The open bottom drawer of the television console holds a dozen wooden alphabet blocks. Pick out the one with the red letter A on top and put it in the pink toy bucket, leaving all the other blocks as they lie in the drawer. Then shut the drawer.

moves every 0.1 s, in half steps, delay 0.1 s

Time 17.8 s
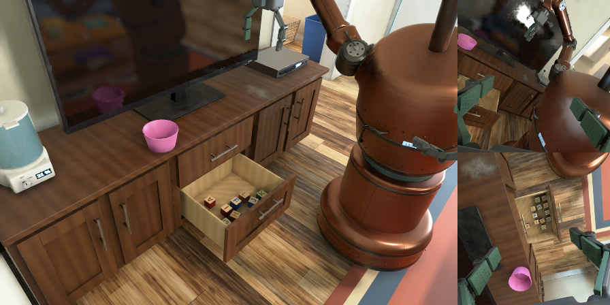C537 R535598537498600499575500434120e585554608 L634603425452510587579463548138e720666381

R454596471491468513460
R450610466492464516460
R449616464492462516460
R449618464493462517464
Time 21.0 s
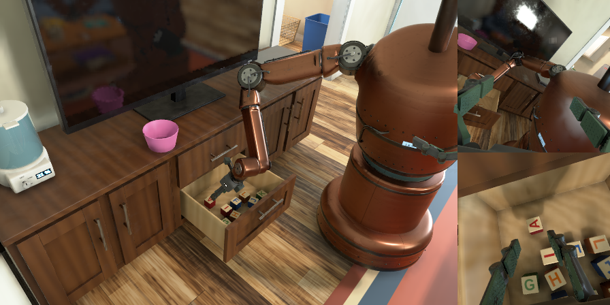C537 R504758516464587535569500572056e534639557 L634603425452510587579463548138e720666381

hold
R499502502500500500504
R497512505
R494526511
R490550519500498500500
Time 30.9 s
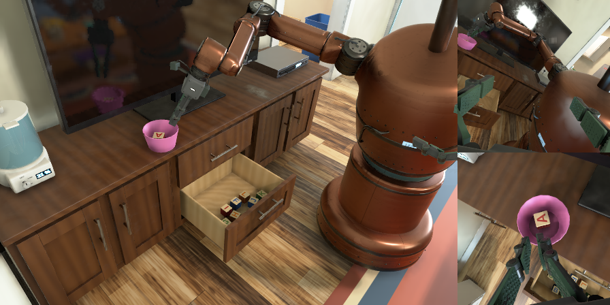C537 R467653495453588497502504600005e537586577 L634603425452510587579463548138e720666381

R609570445493498505500
R605576447494498503500e492520489
R604580449494498503500e490524485
R601582452495500502500
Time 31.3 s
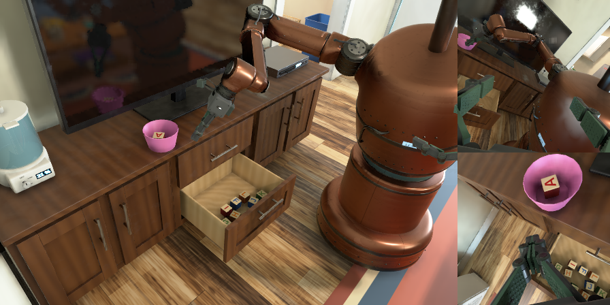C537 R486665486450586493501508600000e535590575 L634603425452510587579463548138e720666381

R600588453495500502500
R596592456496500503500
R597592459498500504500
R593594461498502504500
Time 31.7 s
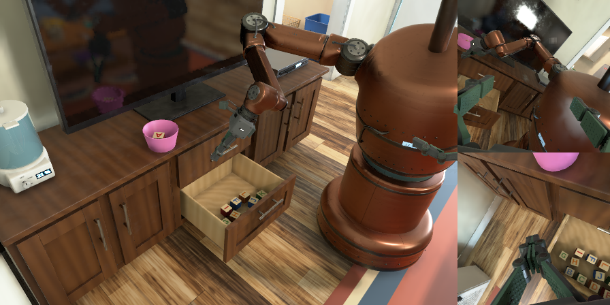C537 R503680478448585491501511599000e531600566 L634603425452510587579463548138e720666381

R592598463498502504500
R589600466500502504500
R586602466502504505500e495594434
R582606469503506506500
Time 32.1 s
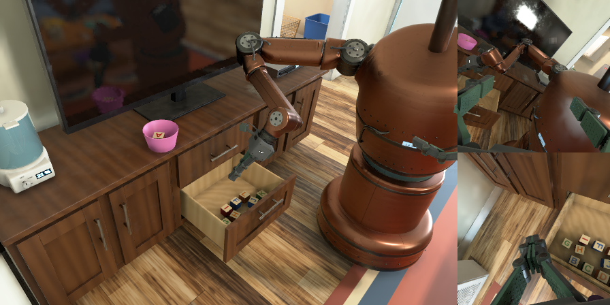C537 R517695472446584491502512599000e529612558 L634603425452510587579463548138e720666381

R577610471503506506500
R573614473505508507500
R567618477507510508500
R558622481509512509500
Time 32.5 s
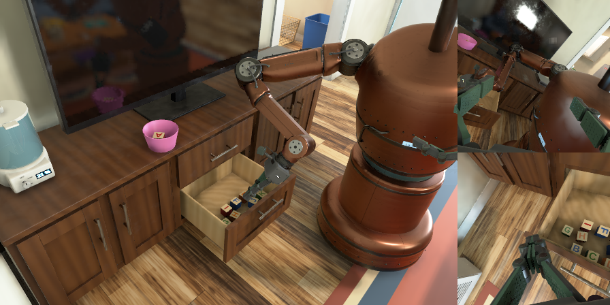C537 R532717466442581496506509599000e532637539 L634603425452510587579463548138e720666381

R550626486510512512500e545600433
R537624490510512512500e549590438
R526616494511512513500
R515592497510512510500
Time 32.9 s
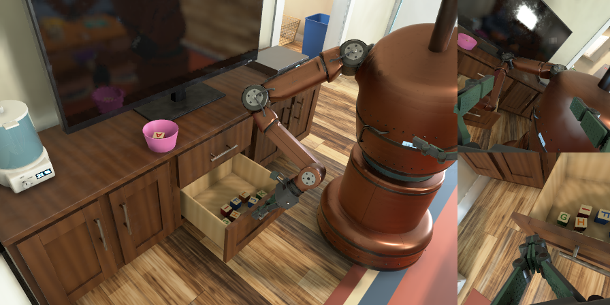C537 R540738464436577506513503599000e540654526 L634603425452510587579463548138e720666381

R510566498508508506500
R505534498503504504500
hold
hold
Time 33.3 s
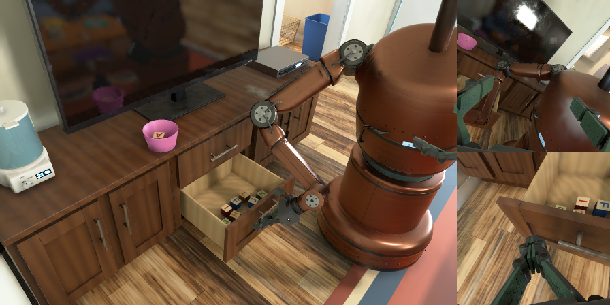C537 R542749464433574513518500598000e545660522 L634603425452510587579463548138e720666381

R500500500
hold
hold
hold
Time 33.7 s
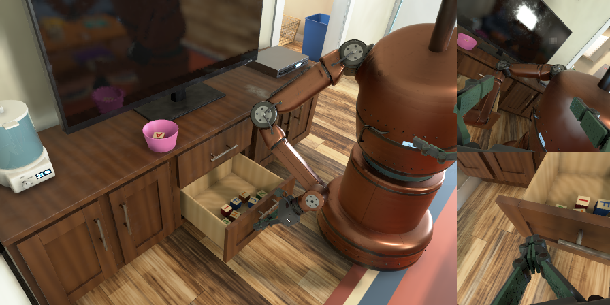C537 R542749464434574512518500598000e545660522 L634603425452510587579463548138e720666381

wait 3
R489502508
R479502518
R468502530
R465500536
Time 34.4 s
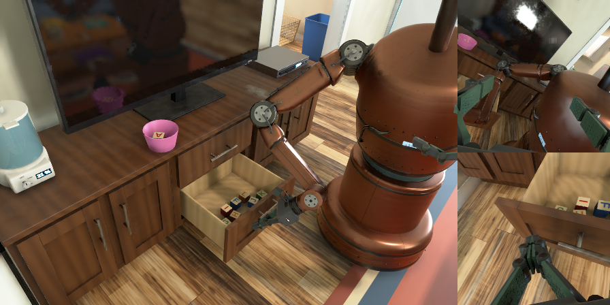C537 R540750465434574512518500598000e545659523 L634603425452510587579463548138e720666381

R457500543
R449500550
R434500564e471462564
R416500580502502501500e469452574
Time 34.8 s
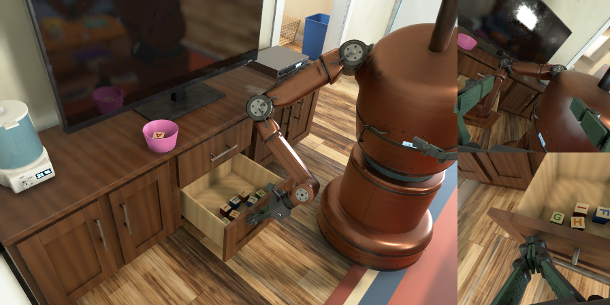C537 R532750473434574511518500598000e540655533 L634603425452510587579463548138e720666381

R408500587e471448580
R406500591e476450583
R406500591e480450580
R408500592e485450576
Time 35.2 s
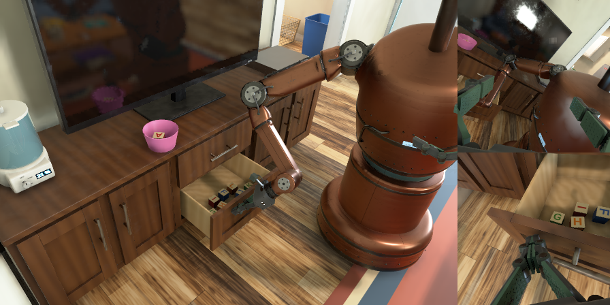C537 R517750487434574512518500598000e535646546 L634603425452510587579463548138e720666381

R408500592
R409498590
R418500581
R431498570
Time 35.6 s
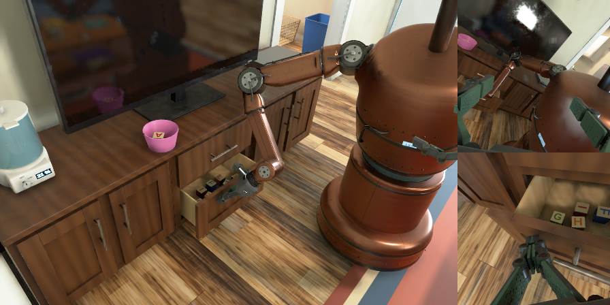C537 R501750502434574512518500598000e534638558 L634603425452510587579463548138e720666381

R447500553
R457498543
R462500537
R466498534
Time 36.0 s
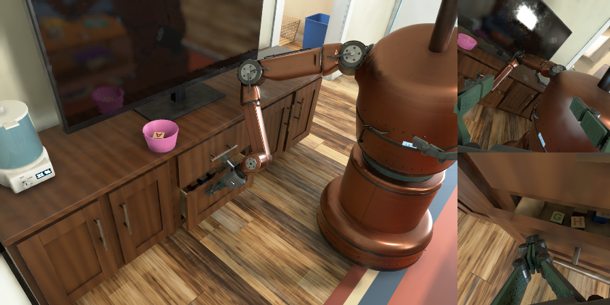C537 R492750511434574512518500598000e534634563 L634603425452510587579463548138e720666381

R469498533
R473498529
R484500517
hold
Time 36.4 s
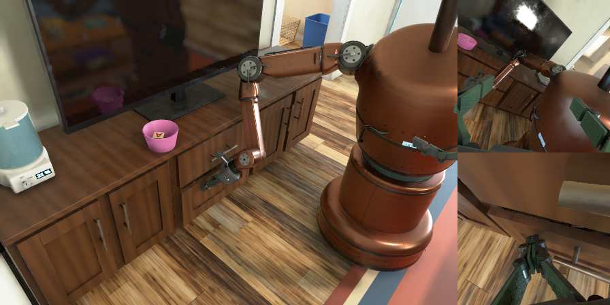C537 R487749517434574512518500598000e534632565 L634603425452510587579463548138e720666381

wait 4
R501500498
hold
R501500498
hold
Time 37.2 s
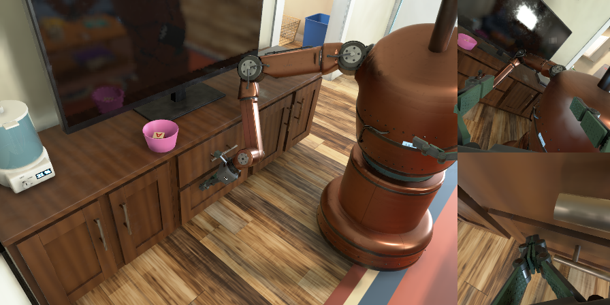C537 R486750517434574513518500598000e534632565 L634603425452510587579463548138e720666381

hold
R512496490e498498495
R526490482500500500540
R546482468500500500540
R562476460500500500540
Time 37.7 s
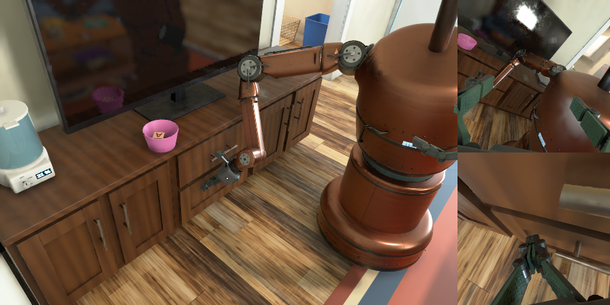C537 R490748515434574513518500598002e534632564 L634603425452510587579463548138e720666381

R575472449500500500540
R577470446500500500540
R577472446502500501540
R572474450502500501540e497514471
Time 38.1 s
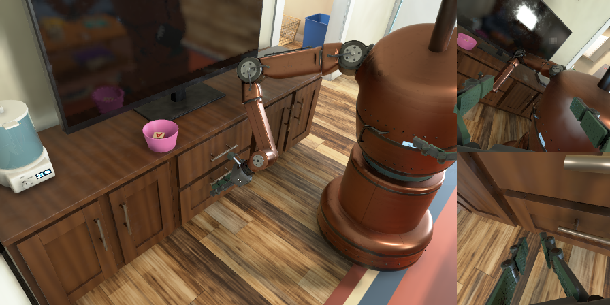C537 R503743506434574512518500598036e533634561 L634603425452510587579463548138e720666381

R560478460502500501540
R543484471500500500535
R522492484
R511498492
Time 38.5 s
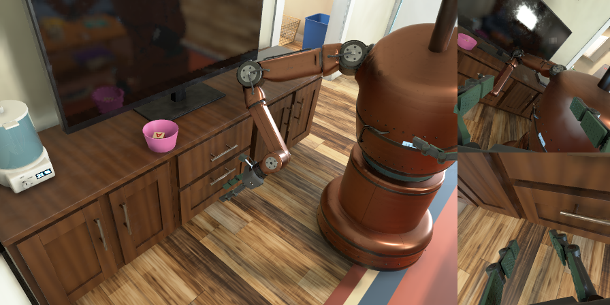C537 R511739500434574512518500598072e533635557 L634603425452510587579463548138e720666381

hold
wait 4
R499500502
hold
hold
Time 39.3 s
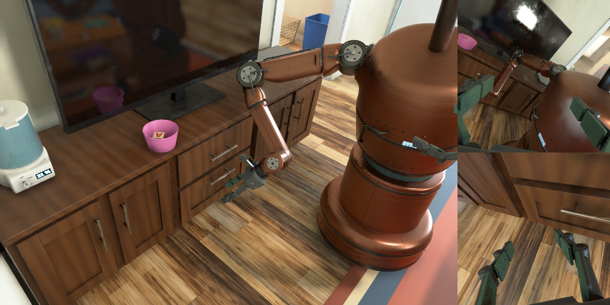C537 R511739500434574512518500598080e533635557 L634603425452510587579463548138e720666381

hold
hold
hold
hold
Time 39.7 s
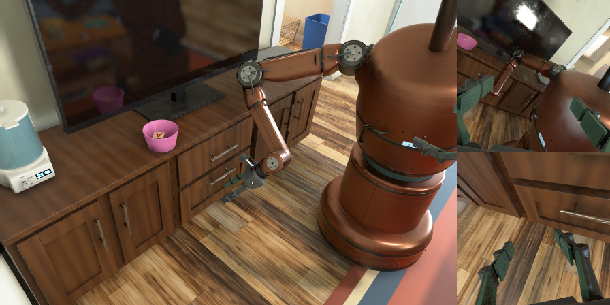C537 R511739500434574512518500598080e533635557 L634603425452510587579463548138e720666381

hold
hold
hold
hold
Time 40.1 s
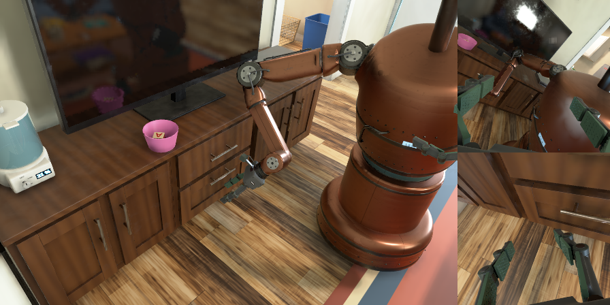C537 R511739500434574512518500598080e533635557 L634603425452510587579463548138e720666381

done
